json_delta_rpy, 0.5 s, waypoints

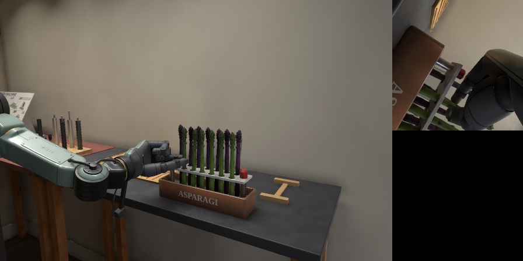R 145 -493 124, 21 -98 0, 97 21 14, 0, tips 21 42 148, 22 69 150, 8 54 78, -13 51 69. Base. Camera -639 -500 354, 98 -5 -18, -5 -100 0

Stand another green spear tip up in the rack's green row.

{"arm": {"position": {"x": 0.6, "y": -0.2, "z": 1.0}, "grip": 0.06, "thumb": {"thumb_x": -0.1, "thumb_y": -4.6, "thumb_z": 0.0}, "index": {"index_x": -1.0, "index_y": 4.3, "index_z": -0.1}, "middle": {"middle_x": 0.0, "middle_y": 0.0, "middle_z": -0.1}, "ring": {"ring_x": 0.0, "ring_y": 0.0, "ring_z": -0.1}}, "base": {"forward": 0.0, "left": 0.1, "turn_left": 0.0}}
